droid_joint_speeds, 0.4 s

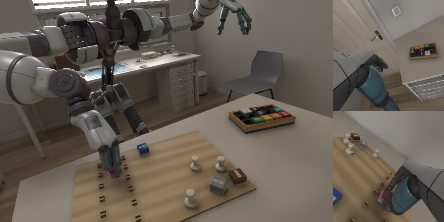R joints 134 78 -119 122 48 -56 68, 665 -408 61, 3 -1 -100, 99 -17 3, 15, tips 21 33 154, 23 83 155, 9 54 84. L joints 85 89 -31 127 82 -82 39, 564 423 323, 0 0 -100, -100 0 0, 119, tips 22 14 152, 30 -130 154, 6 -130 154. Torso joints 420. Camera 1090 -558 425, -67 59 -44, 70 71 -10

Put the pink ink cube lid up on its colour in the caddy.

[0.09, -0.38, 0.05, 0.04, 0.08, -0.31, 0.42, 1.00, 0.000, 0.000, 0.000, 0.000, 0.000, 0.000, 0.000, 0.001, -0.006, -0.01, 0.00, -0.01, 0.00, -0.01, 0.00, 0.00, 0.00, 0.000, 0.000, 0.000, 0.000, 0.000, 0.000, 0.000, 0.000, 0.000, 0.002]
